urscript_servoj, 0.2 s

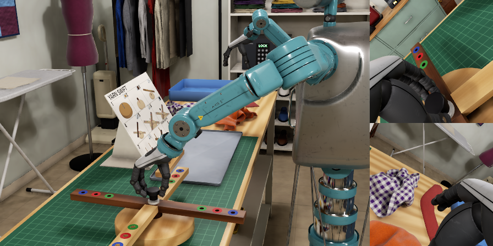R joints 57 50 -22 116 47 -107 42, 505 -336 276, 0 0 -100, 98 -20 0, 96, tips 15 -12 123, 21 106 124, 4 106 125. L joints 42 106 -68 97 103 -22 -1, 368 601 111, -2 -3 -100, -98 -17 3, 28, tips 18 -26 124, 24 -69 125, 6 -68 124. Torso joints 321. Base. Camera -202 1489 624, 45 -84 -30, -89 -46 -3
servoj([0.9935, 0.8761, -0.3810, 2.0232, 0.8274, -1.8619, 0.7391]) # right
rq_move(0) # right
set_thumb([0.015, -0.012, 0.123]) # right
set_index([0.021, 0.106, 0.124]) # right
set_middle([0.004, 0.106, 0.125]) # right
servoj([0.7281, 1.8485, -1.1885, 1.6902, 1.8054, -0.3832, -0.0171]) # left
rq_move(180) # left
set_thumb([0.018, -0.026, 0.124]) # left
set_index([0.024, -0.069, 0.125]) # left
set_middle([0.006, -0.068, 0.124]) # left
set_torso([0.321])
set_base([0.000, 0.000, 0.0000])

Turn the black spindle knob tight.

servoj([0.9948, 0.8754, -0.3818, 2.0246, 0.8271, -1.8637, 0.7403]) # right
servoj([0.9114, 1.8012, -1.3073, 1.5730, 2.1503, -0.5224, -0.5866]) # left
rq_move(219) # left
set_thumb([0.017, -0.047, 0.118]) # left
set_index([0.022, -0.059, 0.123]) # left
set_middle([0.005, -0.060, 0.122]) # left
set_base([0.000, 0.000, 0.0003])
